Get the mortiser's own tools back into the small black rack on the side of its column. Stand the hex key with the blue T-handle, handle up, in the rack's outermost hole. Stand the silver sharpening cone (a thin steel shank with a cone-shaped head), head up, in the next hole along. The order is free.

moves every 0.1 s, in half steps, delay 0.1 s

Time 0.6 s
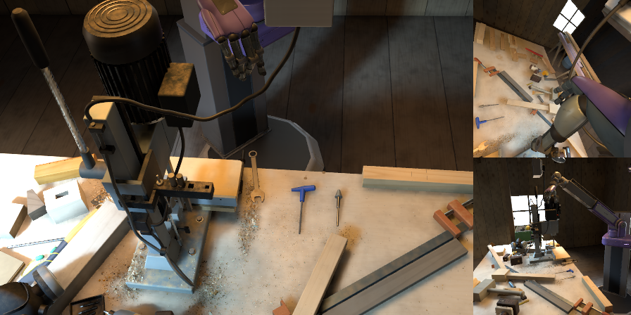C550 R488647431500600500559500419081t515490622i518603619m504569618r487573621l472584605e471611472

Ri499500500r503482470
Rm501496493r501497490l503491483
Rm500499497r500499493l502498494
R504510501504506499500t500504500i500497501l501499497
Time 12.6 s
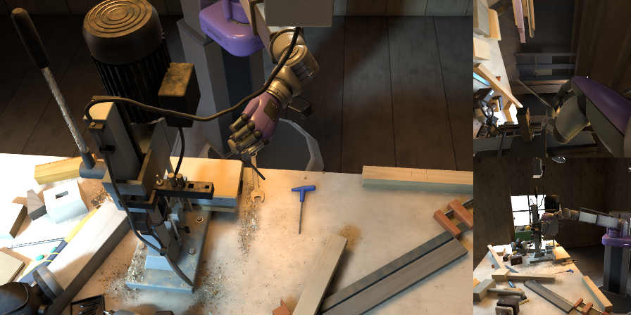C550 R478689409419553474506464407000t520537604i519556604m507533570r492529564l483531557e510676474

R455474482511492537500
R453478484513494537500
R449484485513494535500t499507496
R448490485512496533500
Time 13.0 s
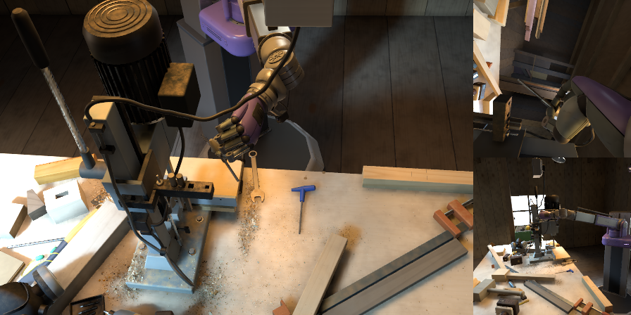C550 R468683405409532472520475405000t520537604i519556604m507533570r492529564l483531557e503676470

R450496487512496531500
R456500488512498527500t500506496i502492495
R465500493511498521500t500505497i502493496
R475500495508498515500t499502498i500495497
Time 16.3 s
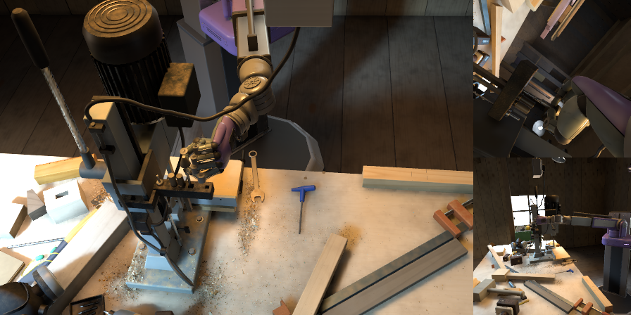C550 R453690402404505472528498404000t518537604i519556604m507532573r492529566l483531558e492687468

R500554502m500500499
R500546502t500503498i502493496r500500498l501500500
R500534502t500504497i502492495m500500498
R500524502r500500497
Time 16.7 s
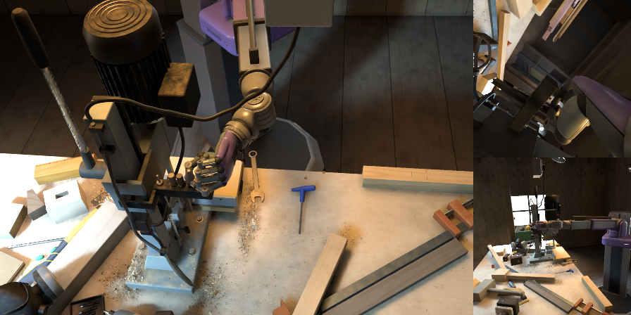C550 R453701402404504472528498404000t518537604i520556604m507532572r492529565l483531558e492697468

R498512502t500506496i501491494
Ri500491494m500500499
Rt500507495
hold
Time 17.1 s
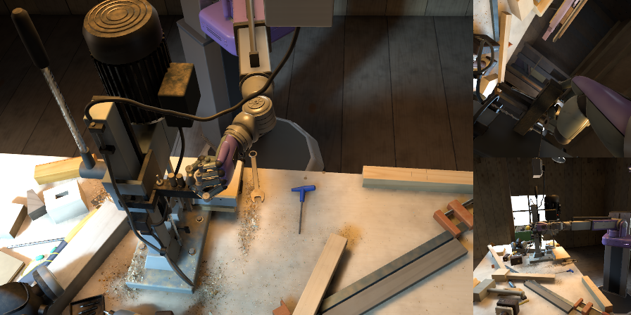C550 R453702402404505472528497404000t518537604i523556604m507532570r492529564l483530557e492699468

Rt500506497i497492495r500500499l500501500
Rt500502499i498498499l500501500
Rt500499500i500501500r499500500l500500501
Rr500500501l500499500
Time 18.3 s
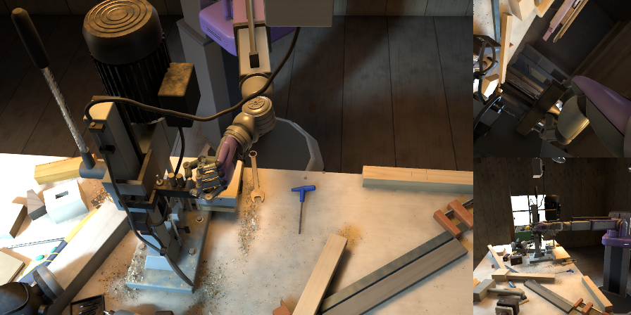C550 R453703402404505472528498404014t517524605i518572605m507535581r492531574l482531565e492699468

R502494502t500502499i499497500l500501502
R517482506i501495500l500501502
R534468512498500498500t500501500l500501502
R553462517492502489500i500498500m500500501
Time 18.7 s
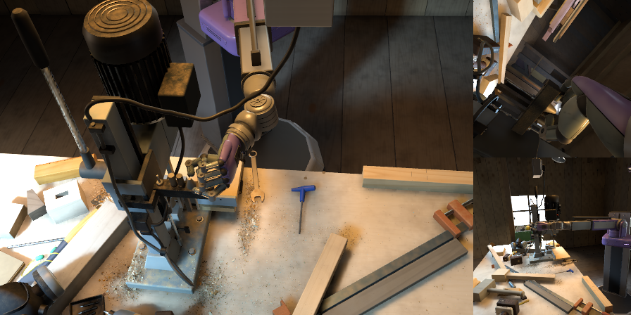C550 R455701402404505472528498404014t517525604i517572605m506536586r492531578l482532569e493698468

R561468520489504477500
R559478520486504470500l500500501
R553488519484504468500
R545498516483504466500
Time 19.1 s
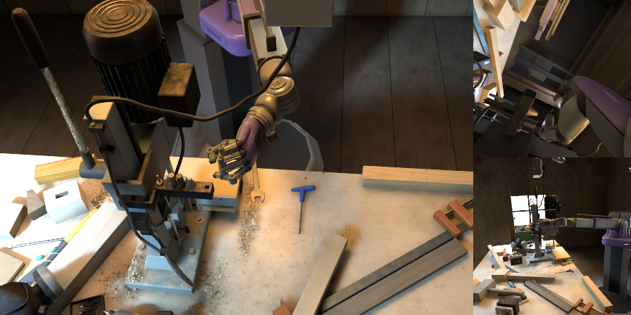C550 R468696406406519473525485404013t517525604i517571605m506536587r492531578l482533570e503691471

R541506517485506466500
R535516519485508466500
R533522522487510465500
R529528522489510465500
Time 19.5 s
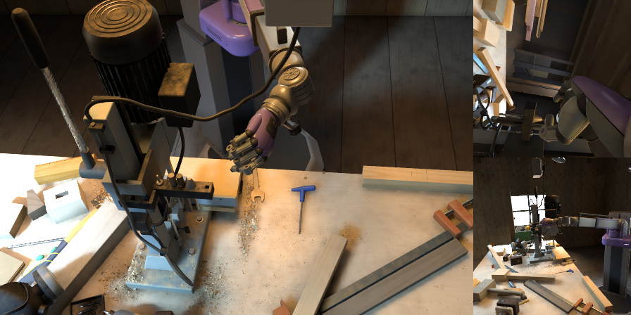C550 R476699410412539474514469406013t517525604i517571605m506536587r492531578l482532570e510689474

R527532523489512465500
R523536523489514465500
R521540523489514465500
R520542526491516467500
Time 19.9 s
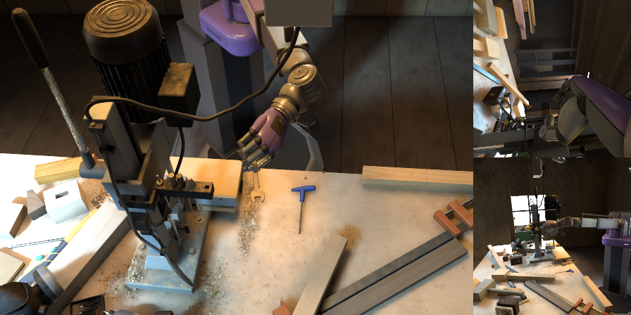C550 R482707415422559477496460409013t517525604i517571605m506536587r492531578l482532570e514690477

R520544526491516467500
R522544525491518467500
R520544526493520467500
R520546526494520469500
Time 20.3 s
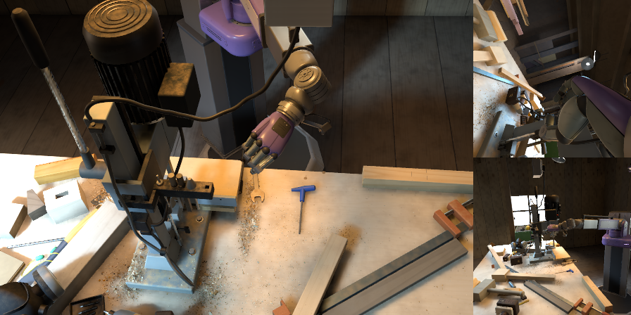C550 R488718420436575482475457413013t517525604i517571605m506536587r492531578l482532570e517693479

R520546526494520469500
R522548525494522469500
R522546525494524471500
R522548525494526473500
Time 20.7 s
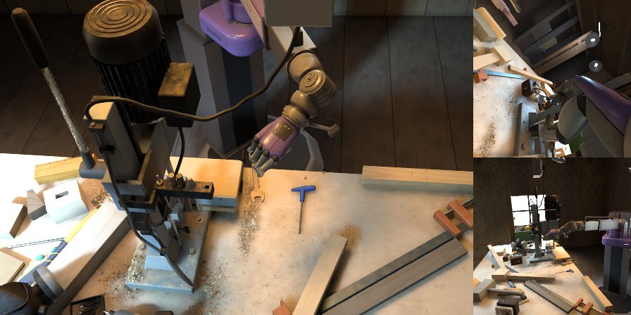C550 R493729426452587486452461421013t517525604i517571605m506536587r492531578l482532570e520696481

R520548526494526473500
R520550528496526472500
R522550527497528474500
R524550527497530476500
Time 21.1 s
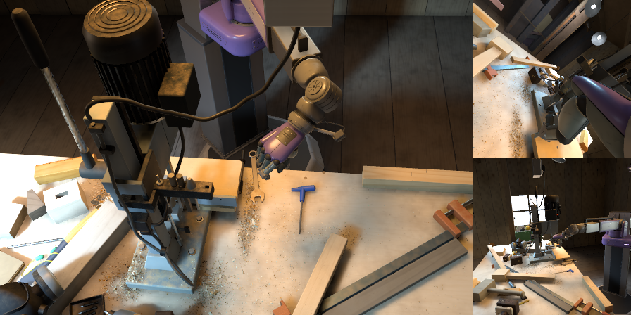C550 R498740431469594490431470434013t517525604i517571605m506536587r492531578l482532570e523701481

R524552527497530478500
R522552527499530478500
R522552527499532478500
R522552529500534482500
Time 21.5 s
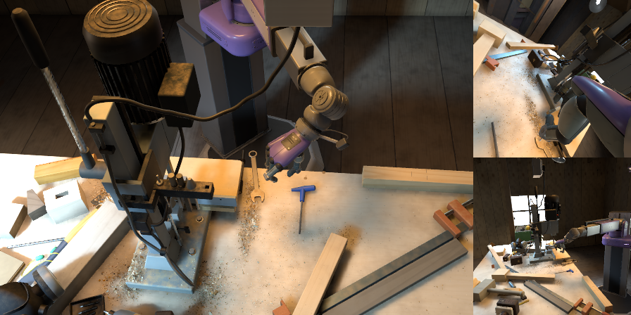C550 R503751437483598494414482452013t517525604i517571605m506536587r492531578l482532570e526707481

R524554529500534484500
R526556529502534484500
R526556529502536486500
R524554529503536490500
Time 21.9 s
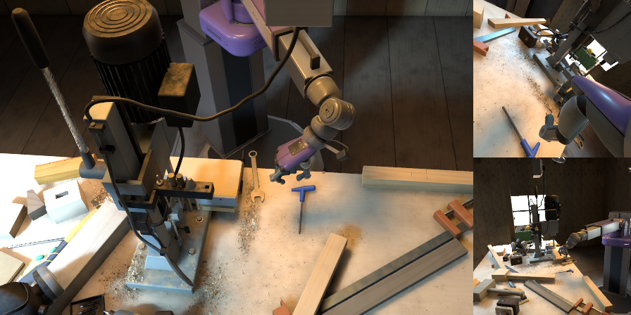C550 R509764443493600496403493476013t517525604i517571605m506536587r492531578l482532570e530714480

R524556529503536492500
R524554529503536492500
R524548527503532494500
R519538522504526497500
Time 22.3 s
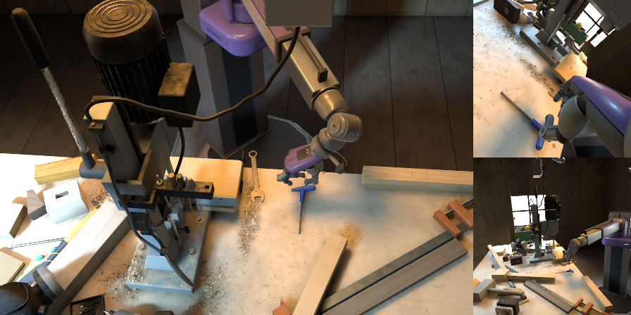C550 R515776449499600498400499502013t517525604i517571605m506536587r492531578l482532570e534722477

R512528515504520499500
R507516507
R503506504502504498500
hold
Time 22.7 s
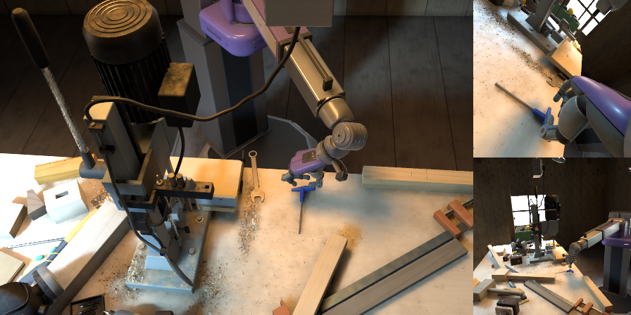C550 R518781452499600500401499514013t517525604i517571605m506536587r492531578l482532570e537728475

hold
R498498502500500500500
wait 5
R498500498
hold
R498498500
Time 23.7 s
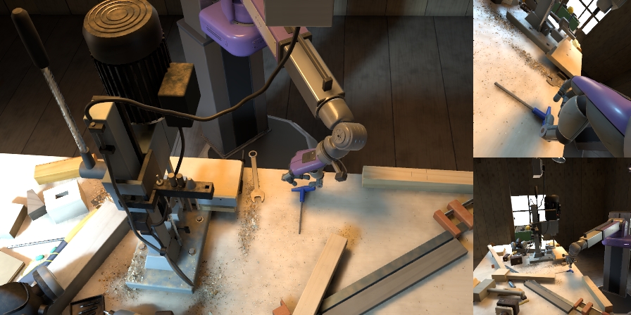C550 R518781452500600500401500514013t517525604i517571605m506536587r492531578l482532570e537728475

hold
hold
R498518502
R498538502
R498550502
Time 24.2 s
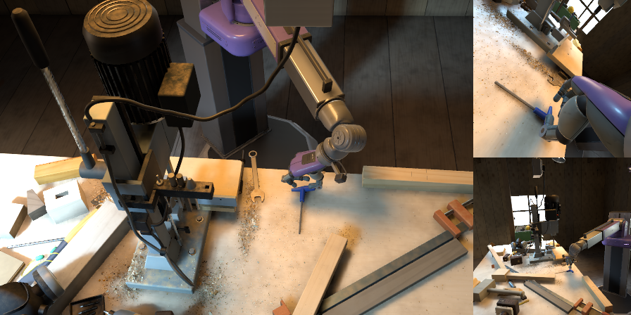C550 R518784452500600500401500514013t517525604i517571605m506536587r492531578l482532570e537729475

R498548502
R498538502
R498526502
R498514502
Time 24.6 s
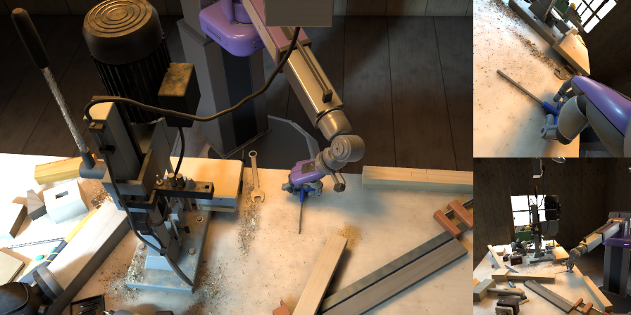C550 R517793452500600501401500514013t517525604i517571605m506536587r492531578l482532570e537738475

R498504502
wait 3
R500500500t500503500i500497500
Rt501505500i501495500
hold
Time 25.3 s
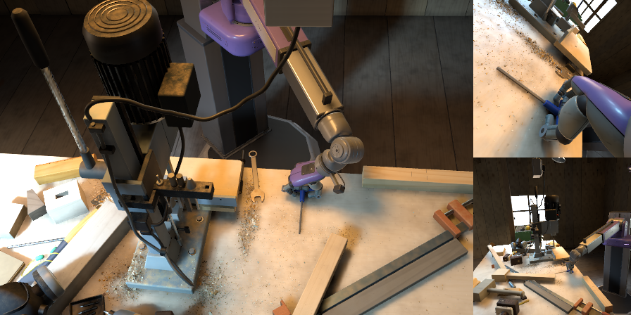C550 R517795452500600500401500514013t517525604i517570605m506536587r492531578l482532570e537739475

Rt500503500i500495500
Rt500502500i501495499
Ri501495499
Rt500502500i501495499
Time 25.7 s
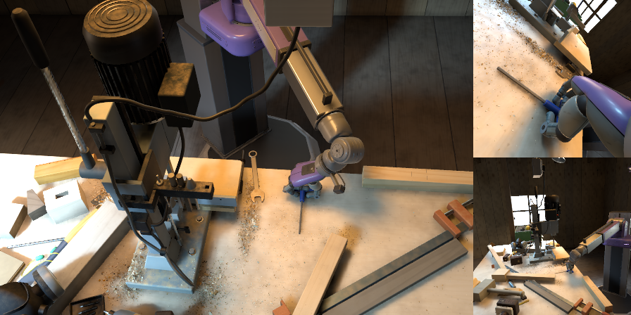C550 R517795452500600500401500514005t518530604i518564605m506536587r492531578l482532570e537740475

Rt500503500i500495499
Rt500503500i500496499
Rt500504500i500498500
Rt500501499i500498499
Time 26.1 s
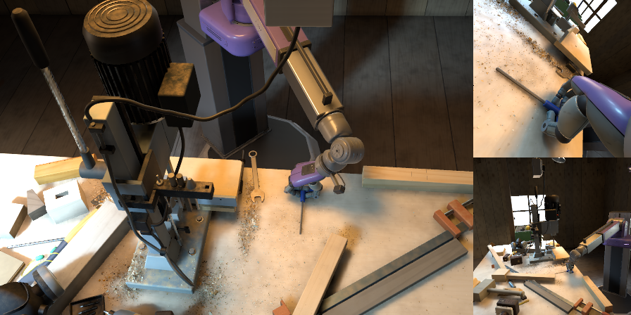C550 R517795452500600500401500514000t518533604i519559604m506536587r492531578l482532570e537740475

Rt500504497i501495497m500499496r500499496l501499497
Rt501506496i502492495m501498496
Rm501498496r500499496l502499496
R498486502t501507497i502491496m500498496r500499496l502500496
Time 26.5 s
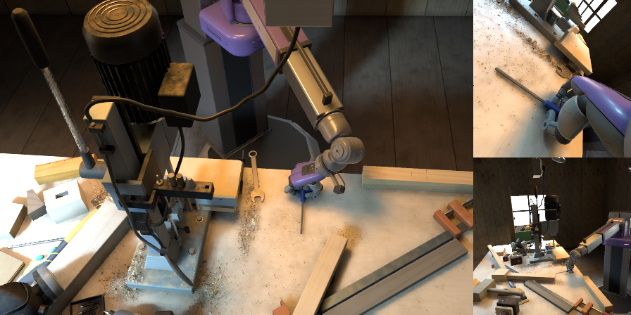C550 R518795452500600500401500514000t518534604i519559604m506535584r492531576l482532568e537740475

R498464502m500498496r500499496l502500496
R495438497498496500500i501491495m500499496r500499496l501499496
R491416491498488500500m500499496r500499496l501499496
R484408484498478500500m500499496r500499496l500499496
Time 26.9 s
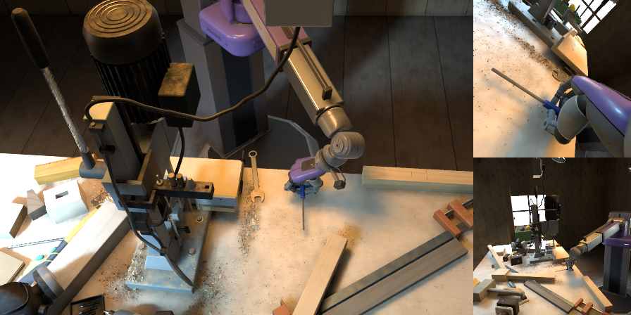C550 R517788452500600500401500513000t518535604i520559604m507533579r492530572l484531563e536734475

R479414479496470501500m500499496r500499496
R476422475496464503500m500499496r500499496l500500498
R476424471497462506500m500500496r500499496l500501498
R478428471497462508500
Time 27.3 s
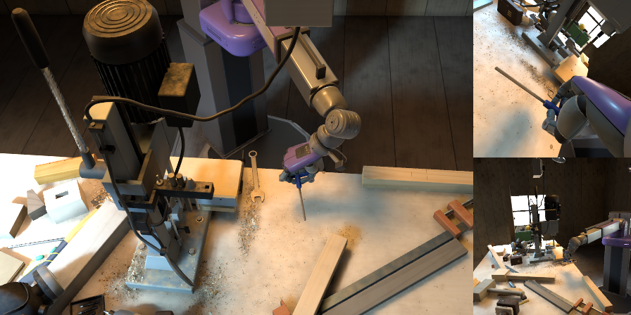C550 R513770447499600498400499493000t518535604i519559604m507532575r492528568l483530559e532718478

R478428473495464511500
R476428473496464513500m500501497r500501498
R476428473498464514500
R478430475498466516500
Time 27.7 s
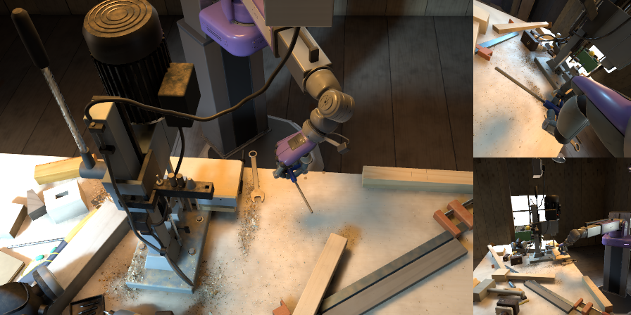C550 R508754441493600495406492466000t518535604i519559604m507532572r492528565l483531557e529707480

R478432475498466516500r499501498
R478430475500466518500
R478432475501468522500
R480432474499470524500
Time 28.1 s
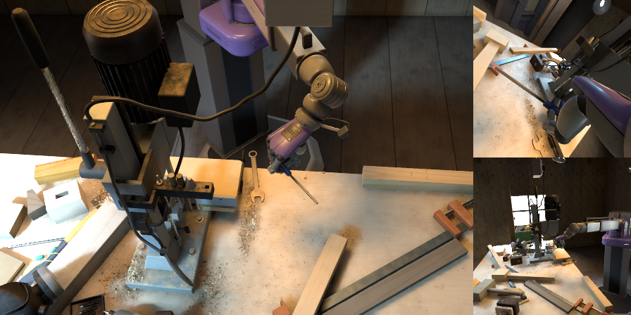C550 R504740435482598492420481443000t518535604i519559604m507533570r492529564l483531557e525698482

R480432474501472524500
R480434474501472524500
R480434474502472526500
R481436476502474528500
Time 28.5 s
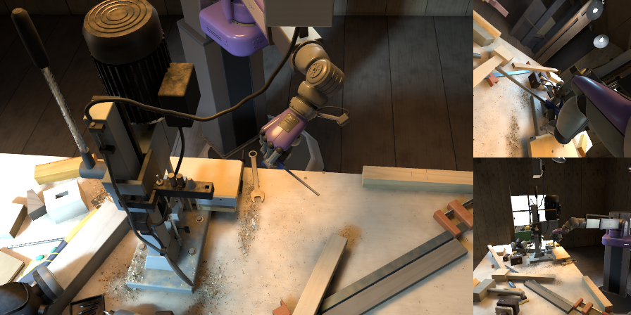C550 R499725429467594488438469428000t518535604i519559604m507533570r492529564l483531557e523690481

R481436476504476530500
R481436476504476530500
R481438476504478530500
R481438476504480532500
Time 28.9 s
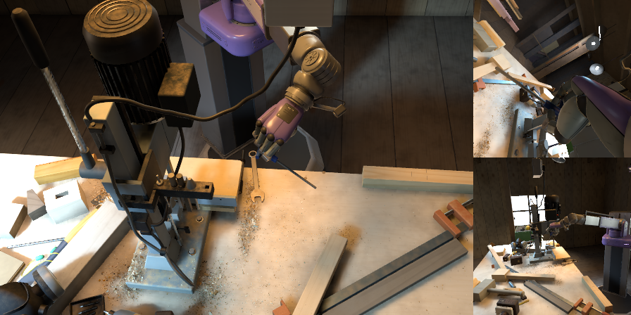C550 R495711423451586484460461417000t518535604i519559604m507533570r492529564l483531557e521683480

R483438476505480534500
R483440478504482532500
R481438478505482534500
R481440478507484533500
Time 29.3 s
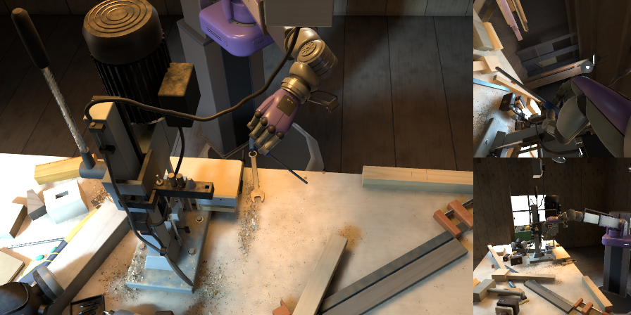C550 R490698418435573478483458411000t518535604i519558604m507533570r492529564l483531557e519677479

R481444478507486533500
R479444479507486535500
R477448479507486535500
R473454479509488535500
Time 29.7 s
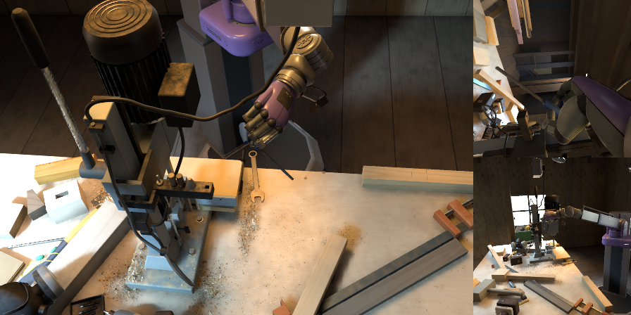C550 R486685412421556474503461408000t518535604i519558604m507533570r492529564l483531557e517672476

R471460480509492537500
R465466481509494537500
R461472481511494535500
R457480482513494535500
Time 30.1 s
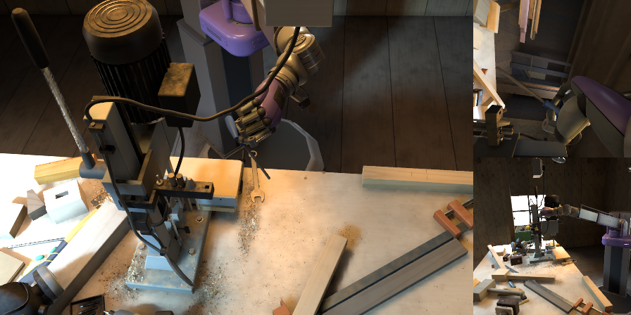C550 R480676408411535471519471406000t518535604i519558604m507533570r492529564l483531557e513670473

R453486484515496536500
R451492484515498534500
R454498486512500531500
R458500491511500525500
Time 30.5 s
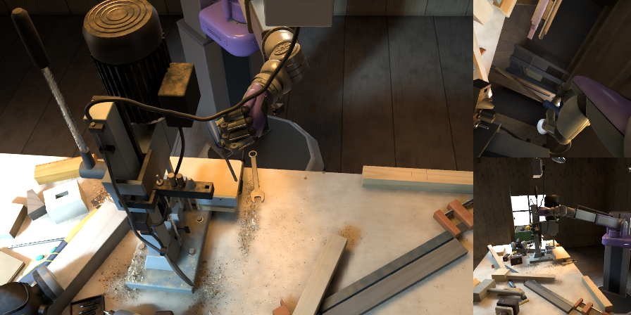C550 R470672403405514471527487405000t518535604i519558604m507533570r492529564l483531557e506672469

R469500494508500517500
R479500497506500511500
R490500499
R496498503500500502500
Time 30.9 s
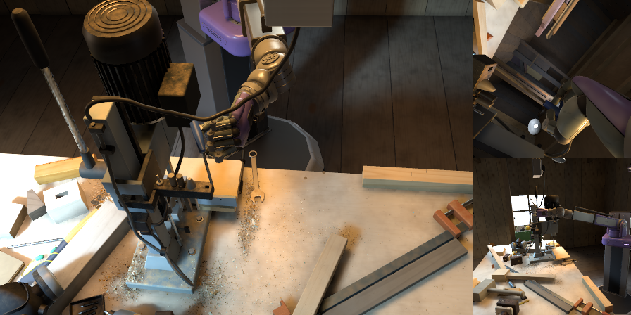C550 R463672401404502472528497404000t518535604i519558604m507533570r492529564l483531557e501674467

Rt499507495i501492495l501500500
R500498502
hold
hold
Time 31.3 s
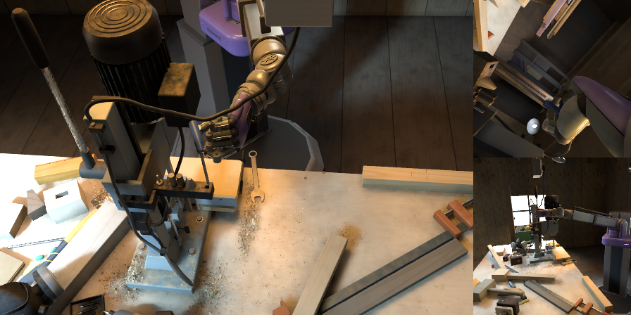C550 R462672401404502472528497404000t518535604i519559604m507533570r492529564l483531556e500674467

hold
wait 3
R501498504
hold
hold
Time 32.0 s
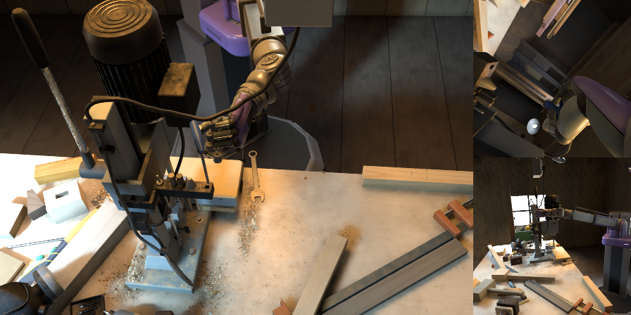C550 R463672401404502472528497404000t517535604i519559604m507533570r492529564l483531556e500674467

hold
R496500499
R493504495
R494508497
R496510501
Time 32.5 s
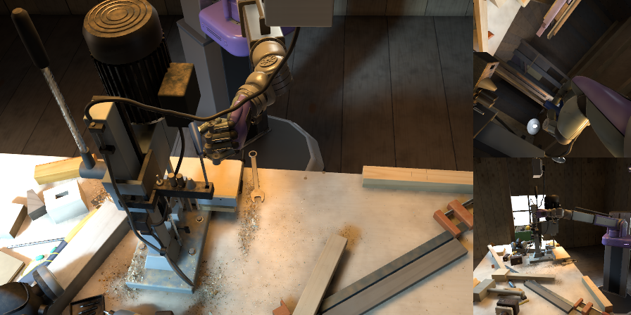C550 R462673401404502472528497404000t517535604i519559604m507533570r492529564l483531556e500675466

R498508502
R500506502
R500504502
hold
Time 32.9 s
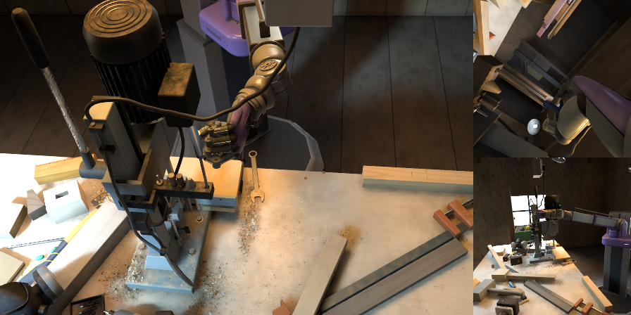C550 R462675401404502472528497404000t517535604i519559604m507533570r492529564l483531556e500677466

hold
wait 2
R498512502500500498500
R496530503
R496546503500500498500
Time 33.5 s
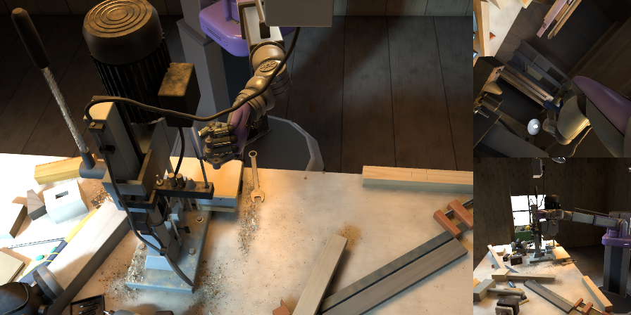C550 R462676401404502472528497404000t517535604i519559604m507533570r492529564l483531556e500678466

R498558502
R498562502
R498560502
R498554502
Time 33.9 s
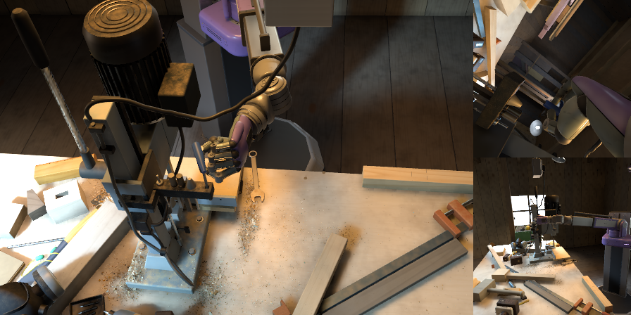C550 R461688401404503472528497404000t517535604i519559604m507533570r492529564l483531556e499688466

R500546502
R500536502
R500524502
R498512502
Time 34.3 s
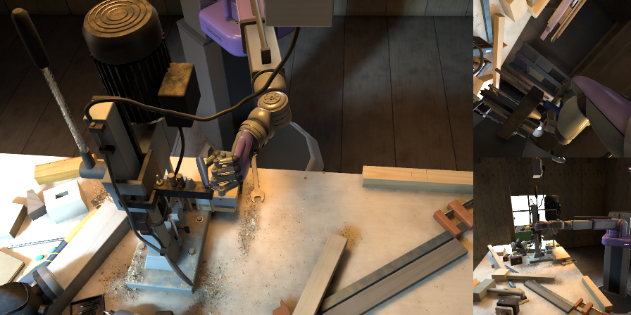C550 R461699401404503472528497404000t517535604i519559604m507533570r492529564l483531556e499697467

hold
hold
hold
Rt501503498i501495498r500500499
Rt499500500i500501500r500499500l501500500
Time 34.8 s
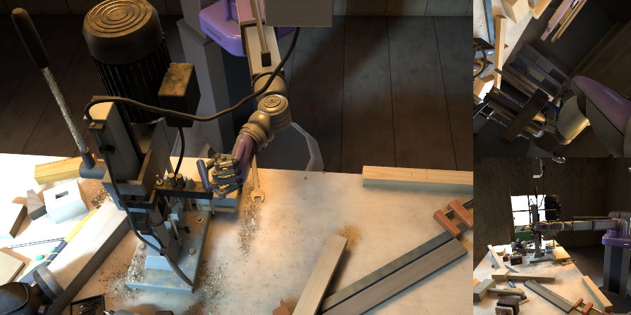C550 R461700401404503472528497404000t517535604i519559604m507533570r492529564l483531556e499698467

Rt500499500r499500500l499500500
Rr500501500l499500500
Rt500499500i500500499r500501500l500500501
Rt500498500i500501500l501500500
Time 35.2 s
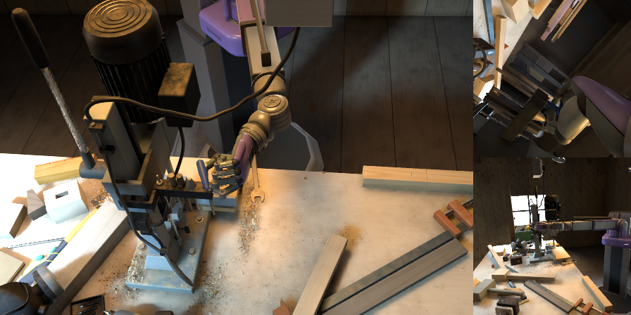C550 R461700401404503472528497404000t517534605i519561605m507533570r492529565l482531556e499698467

Rt499494500i499505501m500500501l501500501
Rt499490501i498509501m500502505r500500503l500500506
Rt500490501i499511501m500501510r500499507l500500509
Rt500493501i499508500m500502512r500499507l500501510
